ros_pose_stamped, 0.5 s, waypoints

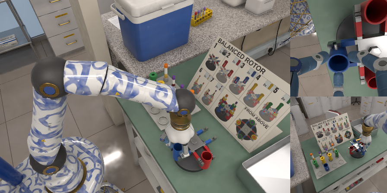R 359 -313 1017, 1 0 -100, 42 -91 1, 36, tips 0 -26 147, 23 13 147, -22 13 146. Camera 8 -484 1741, 50 43 -76, 59 -81 -7
pose: {position: {x: 0.3588, y: -0.3132, z: 1.0172}, orientation: {x: 0.976, y: 0.217, z: 0.007, w: 0.001}}
gripper: {position: 0.0363}
thumb: {thumb_x: 0.0000, thumb_y: -0.0265, thumb_z: 0.1469}
index: {index_x: 0.0230, index_y: 0.0127, index_z: 0.1469}
middle: {middle_x: -0.0225, middle_y: 0.0127, middle_z: 0.1460}

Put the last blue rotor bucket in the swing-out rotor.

pose: {position: {x: 0.4163, y: -0.2696, z: 1.0343}, orientation: {x: 0.942, y: 0.328, z: 0.043, w: 0.061}}
gripper: {position: 0.0559}
thumb: {thumb_x: 0.0000, thumb_y: -0.0359, thumb_z: 0.1469}
index: {index_x: 0.0316, index_y: 0.0180, index_z: 0.1468}
middle: {middle_x: -0.0307, middle_y: 0.0181, middle_z: 0.1469}
